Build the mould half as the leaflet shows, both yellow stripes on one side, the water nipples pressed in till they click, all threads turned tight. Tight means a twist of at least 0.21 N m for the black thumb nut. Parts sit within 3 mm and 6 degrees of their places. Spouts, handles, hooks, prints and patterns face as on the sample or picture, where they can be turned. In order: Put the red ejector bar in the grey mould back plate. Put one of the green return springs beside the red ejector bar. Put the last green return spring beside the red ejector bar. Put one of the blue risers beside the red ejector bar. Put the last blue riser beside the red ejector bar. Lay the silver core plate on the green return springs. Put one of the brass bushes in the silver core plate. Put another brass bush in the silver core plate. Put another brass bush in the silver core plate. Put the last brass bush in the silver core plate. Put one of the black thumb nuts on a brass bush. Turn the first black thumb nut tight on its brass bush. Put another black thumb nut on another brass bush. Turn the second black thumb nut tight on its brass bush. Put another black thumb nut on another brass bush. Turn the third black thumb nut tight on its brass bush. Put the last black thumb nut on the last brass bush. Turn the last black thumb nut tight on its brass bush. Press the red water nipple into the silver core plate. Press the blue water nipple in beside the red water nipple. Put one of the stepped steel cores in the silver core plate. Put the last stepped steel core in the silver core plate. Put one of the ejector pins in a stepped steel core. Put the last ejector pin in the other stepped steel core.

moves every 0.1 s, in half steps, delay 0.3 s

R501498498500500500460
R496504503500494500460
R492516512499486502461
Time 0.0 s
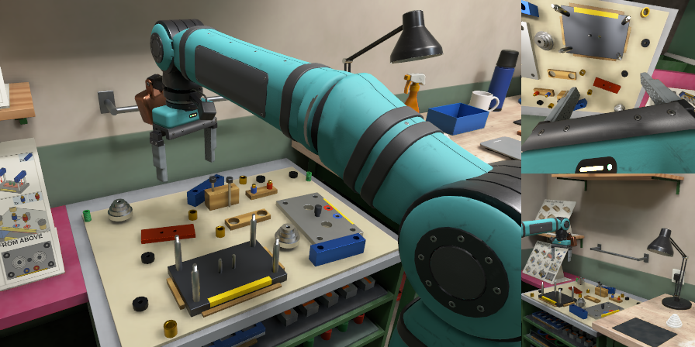C527 R467588424500600500435500424110

R480536528499472502500
R470560546500456504500
R462578557500444504500
R460590563502438505500
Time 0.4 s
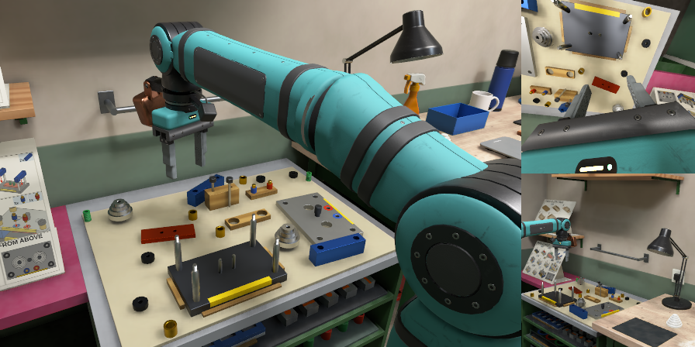C527 R466591426499600500441499419065

R459594565502436505500
R458598562502438505500
R459598560502440505500
R460600558502442505500
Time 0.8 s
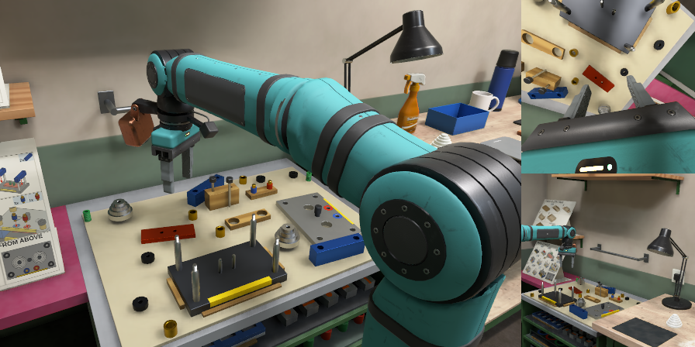C527 R458607437497600499475498403065

R465600552502448505500
R472598542502458505500
R483584527503472504500
R491564514501484503500
